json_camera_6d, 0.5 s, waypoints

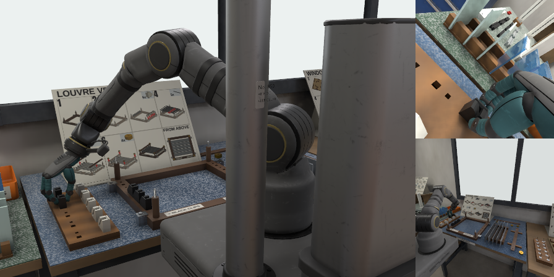R -358 146 948, 1 97 26, -86 14 -49, 12, tips 13 26 104, 18 51 105, 4 51 105. Base. Camera 421, -1 -96 -26
{"arm": {"position": [-0.358, 0.146, 0.948], "rotation": [0.511, 0.219, -0.831, -0.859, 0.143, -0.491], "gripper": 0.012, "thumb": [0.013, 0.026, 0.104], "index": [0.018, 0.051, 0.105], "middle": [0.004, 0.051, 0.105]}, "base": [0.000, 0.000, 0.000]}

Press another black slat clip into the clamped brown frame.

{"arm": {"position": [-0.358, 0.130, 0.943], "rotation": [0.511, 0.219, -0.831, -0.859, 0.143, -0.491], "gripper": 0.000, "thumb": [0.015, 0.048, 0.095], "index": [0.017, 0.038, 0.100], "middle": [0.004, 0.043, 0.101]}, "base": [0.000, 0.000, 0.000]}
